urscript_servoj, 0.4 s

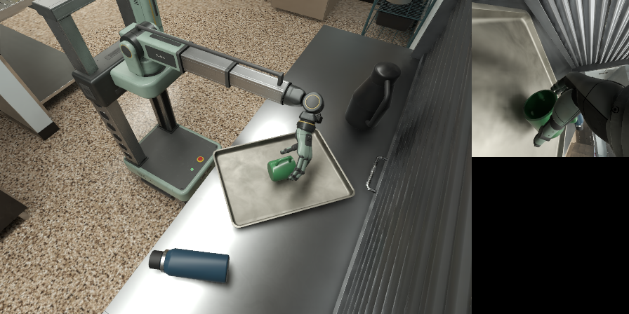R joints 0 91 199 199 -49 -84 33, 856 -157 63, -40 -43 -81, 73 -68 0, 96, tips 15 -12 123, 21 106 124, 4 106 125, -13 107 122. Torso joints 624. Camera 973 -710 886, -30 48 -82, 86 52 -1
servoj([0.0044, 1.5932, 0.199, 0.199, -0.8592, -1.4602, 0.5730])
rq_move(0)
set_thumb([0.015, -0.012, 0.123])
set_index([0.021, 0.106, 0.124])
set_middle([0.004, 0.106, 0.125])
set_ring([-0.013, 0.107, 0.122])
set_torso([0.624])

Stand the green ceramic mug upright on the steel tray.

servoj([0.0196, 1.5648, 0.193, 0.193, -0.8601, -1.4297, 0.5843])
